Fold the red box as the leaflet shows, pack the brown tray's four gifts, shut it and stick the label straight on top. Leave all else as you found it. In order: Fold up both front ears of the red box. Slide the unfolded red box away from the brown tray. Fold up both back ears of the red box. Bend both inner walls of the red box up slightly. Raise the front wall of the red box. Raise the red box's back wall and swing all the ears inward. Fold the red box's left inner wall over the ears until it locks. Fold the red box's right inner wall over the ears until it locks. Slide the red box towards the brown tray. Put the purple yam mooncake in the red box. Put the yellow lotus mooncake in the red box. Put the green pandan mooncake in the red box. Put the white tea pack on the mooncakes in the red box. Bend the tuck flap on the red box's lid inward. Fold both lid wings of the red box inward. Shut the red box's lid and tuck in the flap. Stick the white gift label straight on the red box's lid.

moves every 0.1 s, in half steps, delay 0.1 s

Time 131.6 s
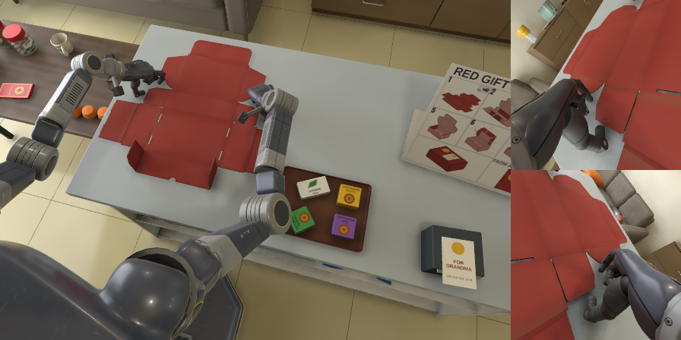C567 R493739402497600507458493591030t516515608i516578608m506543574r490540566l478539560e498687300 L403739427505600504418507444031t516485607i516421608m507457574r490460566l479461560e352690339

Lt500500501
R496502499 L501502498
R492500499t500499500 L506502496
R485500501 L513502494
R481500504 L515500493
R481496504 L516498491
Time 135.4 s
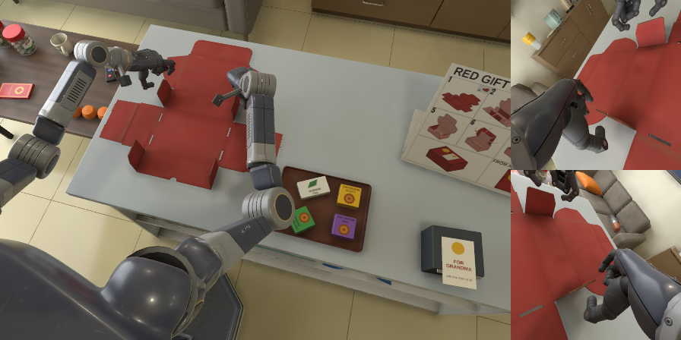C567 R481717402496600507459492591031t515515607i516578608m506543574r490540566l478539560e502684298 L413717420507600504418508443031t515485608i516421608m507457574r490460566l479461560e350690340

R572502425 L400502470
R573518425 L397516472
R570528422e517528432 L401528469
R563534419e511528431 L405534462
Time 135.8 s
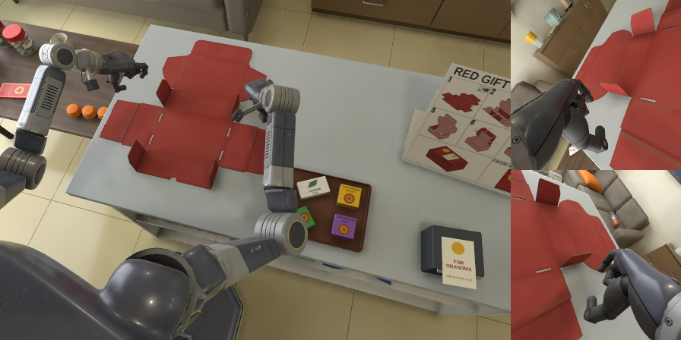C567 R496718386496600507459492591031t515515607i516578608m506543574r490540566l478539560e507690283 L392718414506600504418507444031t515485608i516421608m507457574r490460566l479461560e340697330

R548546418 L415546455
R532556420 L429556450
R518556436499500497500 L451556455
R508546456 L470544465
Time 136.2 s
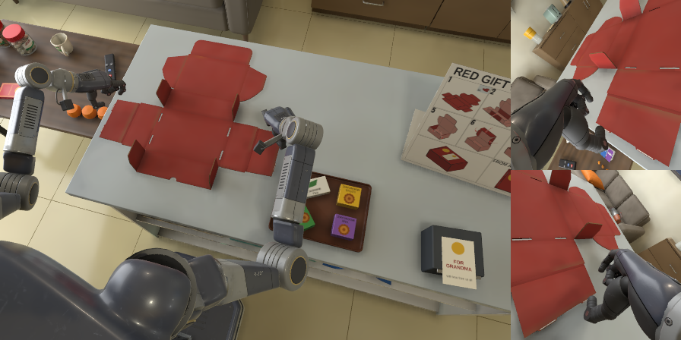C567 R505727370496600507459492591031t515515607i516578608m506543574r490540566l478539560e506697271 L376727406506600504418508444031t515485608i516421608m507457574r490460566l479461560e337703320

R503526475 L486526482
R501508492
hold
hold
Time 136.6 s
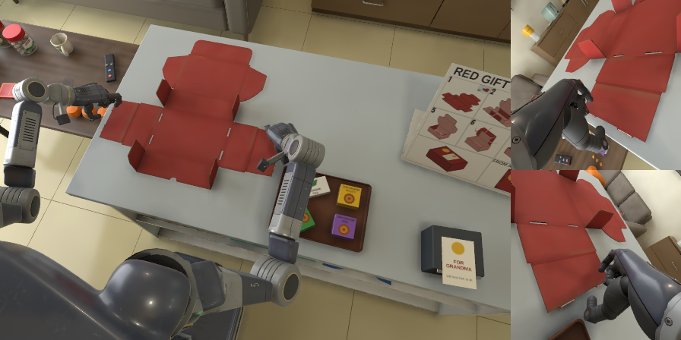C567 R506734364497600507459493591031t515515607i516578608m506543574r490540566l478539560e502701266 L372734401506600504418507444031t515485608i516421608m507457574r490460566l479461560e337706315

hold
hold
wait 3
R498510499 L501510498
R500522500 L501522496
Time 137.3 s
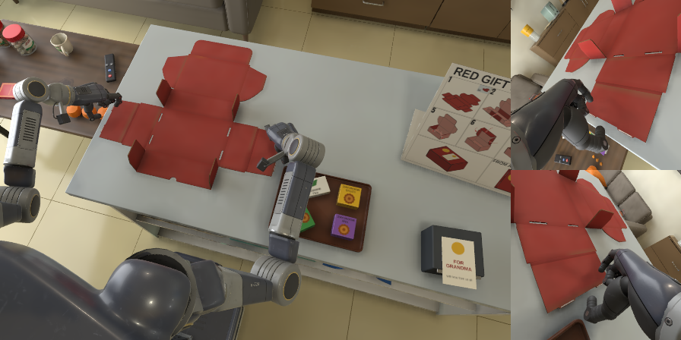C567 R506734365497600506459493591031t515515607i516578608m506543574r490540566l478539560e502701266 L372733401506600504418507444031t515485608i516421608m507457574r490460566l479461560e337706315

R500526500500498500500 L503526497
R500524500 L504524495
R493514502 L508514495
R485506501t501500500 L513504494
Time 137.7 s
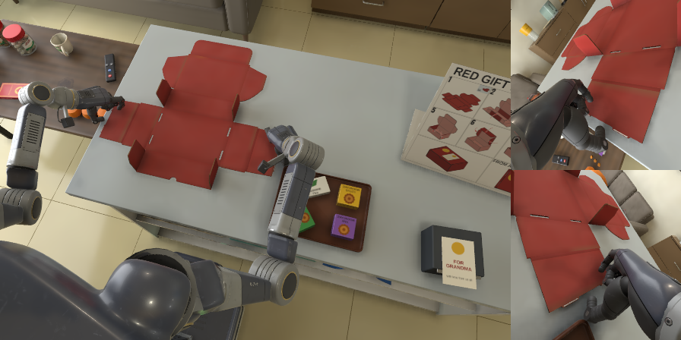C567 R506739365497600506458493590030t514515607i516578608m506543574r490540566l478539560e501702267 L373739401506600504418507444031t515485608i516421608m507457574r490460566l479461560e338707313

R482500502 L517502494t501500500
R484496502t502500500 L517498494500498500500e498500499
R486486503 L515488493
R485474501t504501500 L515474495
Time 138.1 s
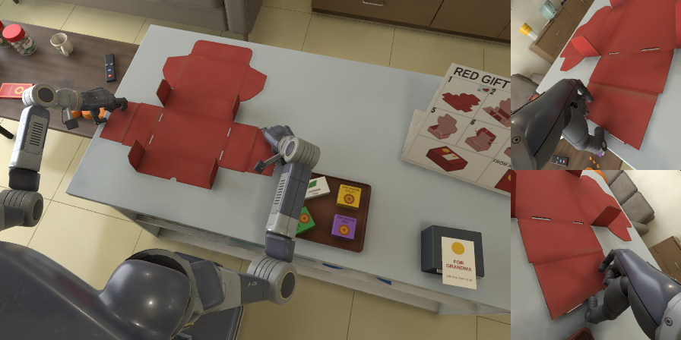C567 R504739366498600506458494590031t513514608i516578608m506543574r490540566l478539560e500702267 L375739401505600504418506443032t513486608i516421608m507457574r490460566l479461560e338708313

R482466502t506502499 L515468493t506498499
R480466501t507503499e511492504 L518466492t507497498
R477468504t508503499 L523468491t508496498
R473472505t509504498 L525472490t509496498
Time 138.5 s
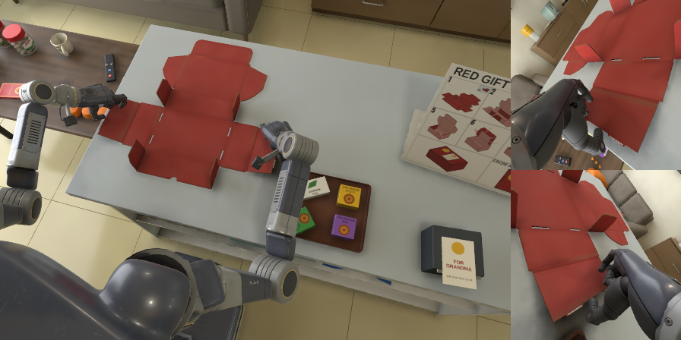C567 R503732366498600507458493590032t511513608i516578608m506543574r490540566l478539560e503701268 L377732400505600504418507443033t511487608i516421608m507457574r490460566l479461560e337707315

R470474506t510504498 L530476490t510496498
R467478507t511504498 L534478489t510496498
R462482509 L537482488t511496498
R465486508t510502499 L535488488
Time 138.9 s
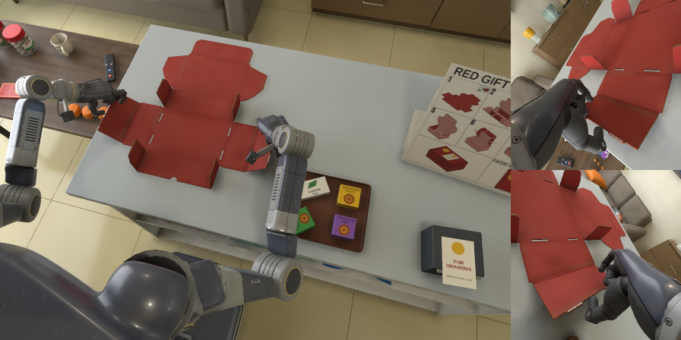C567 R500726367499600507458493590030t513515607i516578608m506543574r490540566l478539560e504699269 L379726399505600505418507443031t513485607i516421608m507457574r490460566l479461560e338706316

R489492502 L512492496t509499499
R513492494 L485494499t507501500
R504476474501498503500 L484478479500504500500t504502501
R477456455502494501500t498498501 L499456452502506501500t497503501
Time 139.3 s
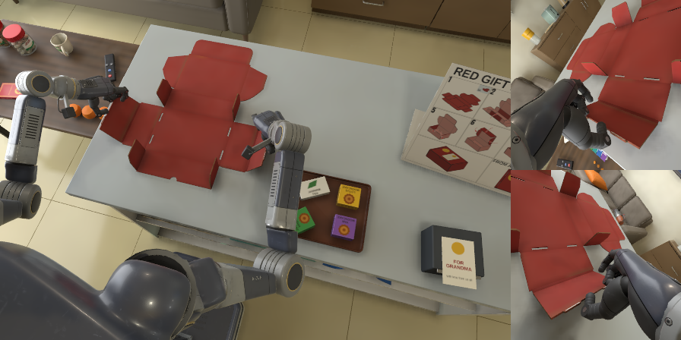C567 R498722367497600506457494590028t523518606i516578608m506543574r490540566l478539560e505699269 L381722399505600503418506443028t523482606i516421608m507457574r490460566l479461560e337705317

R449456444501490498500t494498501 L516454429500510500500t494502501
R435464445498490499500t494498501e494508481 L529464419499512502500t494502501
R437476457496490499500 L531476430499510502500
R451484471498492499500 L526484448497506501500
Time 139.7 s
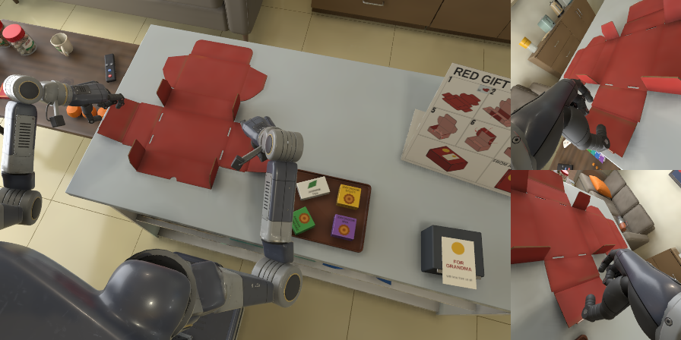C567 R487714356497600506451494587030t517515607i516578608m506543574r490540566l478539560e503701265 L385714384505600504414506450031t517485607i516421608m507457574r490460566l479461560e339708312

R474492484497496501500t499500500 L515492472t499500500
R492496493 L506496489498502499500
hold
hold
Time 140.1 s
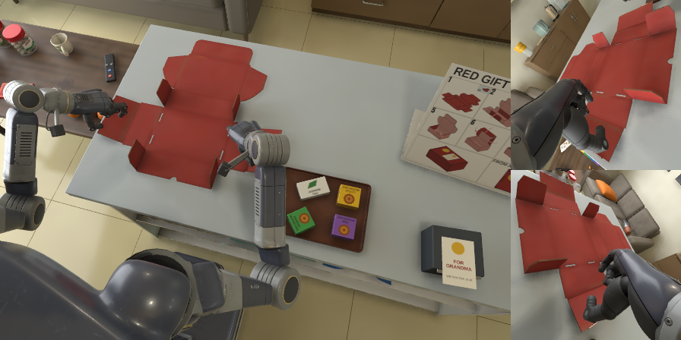C567 R482712353497600504449495586030t516515607i516578608m506543574r490540566l478539560e502702264 L388712379505600503413505452031t516485608i516421608m507457574r490460566l479461560e339709311

R478498513500498500500 L501500485504510501500t500497499i500504500
R453498529 L503498469509518504500t501490499i500505500
R430498542498496499500 L509498454514526503500t501496499i501504500
R419498548499492497500 L514498446516530504500t501496500i501505500
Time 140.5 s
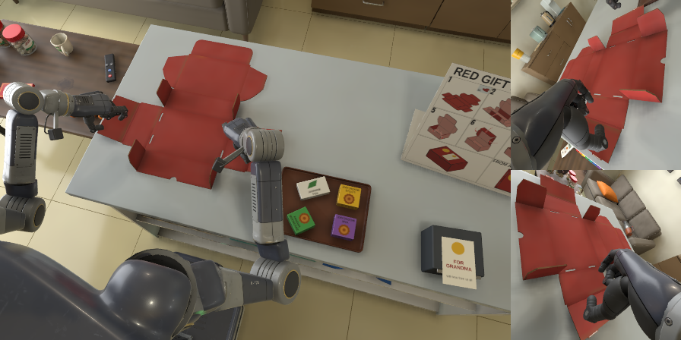C567 R476712357497600504448495585030t516515607i516578608m506543574r490540566l478539560e502700271 L389712375503600507408506460023t516479607i516425608m507457574r490460566l479461560e340710308

R414496553499490497500 L517498444515532506500t500499500i500505500
R412496552500490500500e494472573 L518498447515534506500t500498500i500504500
R412498552500488500500e489468573 L517498451516534504500
R414498553498484499500 L518496453516534504500t500501500
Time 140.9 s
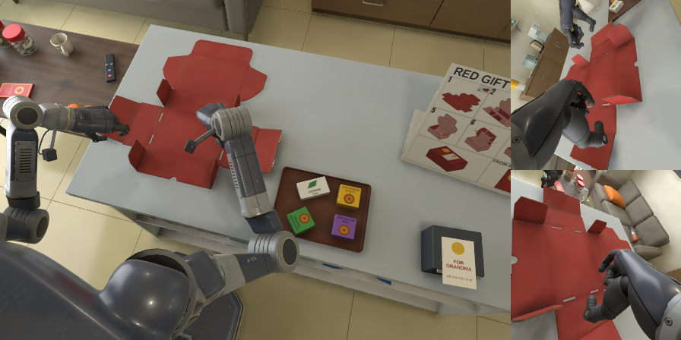C567 R457712369498600502441497581030t516515607i516578608m506543574r490540566l478539560e501694287 L392712364503598518401506485019t517477607i517430608m507457574r490460566l479461560e342713301

R414498551499478497500 L518498458515534506500t500499499i500503499m500500499r500500499l500500499
R418498546501474498500 L519498462515534506500t500498500i500501500m500500501r499500500l500501500
R440504533500470500500 L522498465516534504500t500498499i500502499m499500500
R465514519500466500500 L526504471514530503500t501499500i500499500m500500501e498500495
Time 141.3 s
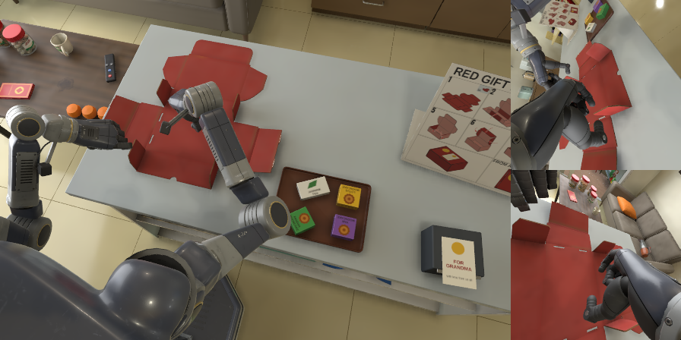C567 R439712380500600500428500570030t516515607i516578608m506543574r490540566l478539560e495687302 L396711356505596529401502511016t517476606i517432608m507457574r490460566l479461559e344714298

R485536507501464498500 L524536494507520503500
R493560502501466498500 L517566517504508501500r501500500
R496580499500466500500 L512570519
R498588499500468500500 L506554513
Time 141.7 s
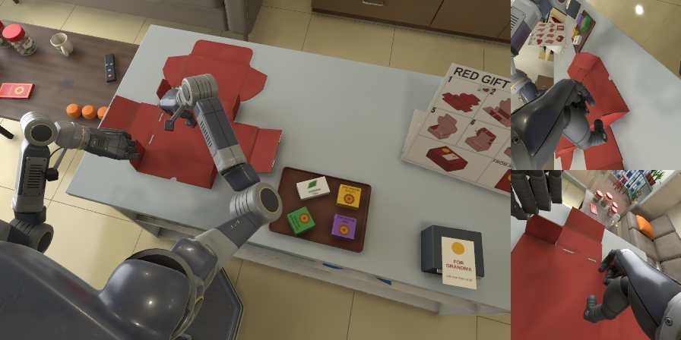C567 R436719382501600500414501551030t516515607i516578608m506543574r490540566l478539560e492686304 L401719355508594533403500523016t518475606i517431607m507457575r490460566l479461560e345715294

R498580499501480498500e484508502 L502528505
R499566497501490498500 L500508500
R501550498
R501540498
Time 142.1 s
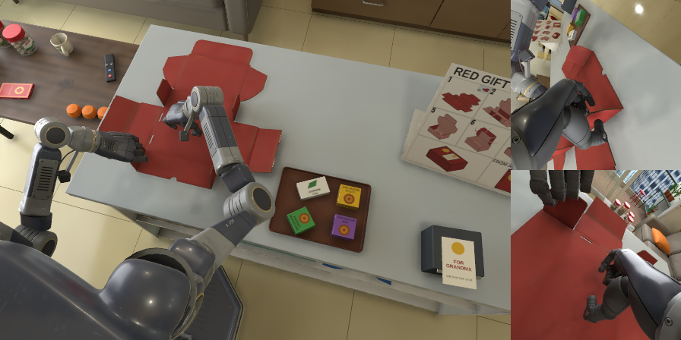C567 R436738382502600499407502536030t516515607i516578608m506543574r490540566l478539560e488689304 L402726357508594533403500523016t518475606i517431607m507457575r490460566l479461560e347716290

R501526496
Ri499501502
Rt500499501
Ri500501502
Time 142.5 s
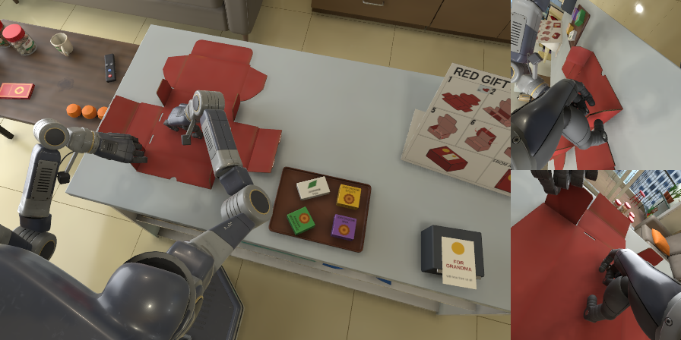C567 R436739382502600501407501536029t516516607i516578607m506543574r490540566l478539560e487689304 L402726357508594534403500523016t518475606i517431607m507457575r490460566l479461560e347715290

hold
Ri499502503
Rt499499501 L499500504
hold
Rt499498501i499503503 L499498504
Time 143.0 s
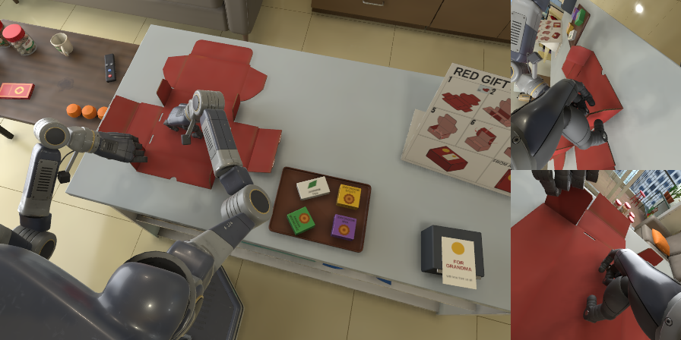C567 R435739382501600501407501536030t516515607i516578607m506543574r490540566l478539560e487689304 L402726357508594533403500523016t518475606i517431607m507457575r490460566l479461560e347715291

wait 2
Ri499504503
Ri499505503 Lt500495500i501505500
hold
Li500505500
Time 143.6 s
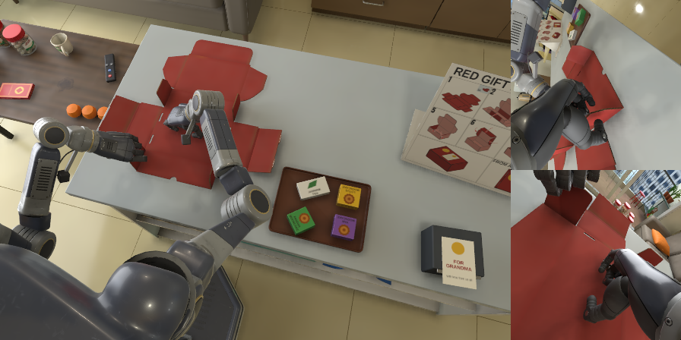C567 R435739382501600501407501536030t516515607i516577607m506543574r490540566l478539560e487689304 L401726358508594534403500523012t518473606i518434608m507457575r490460566l479461560e347715291

Rt499499502i498506504 Lt500498500i500505500
Li500505500
Lt500498500i501505500
Ri498507504 Lt500497500i501505500
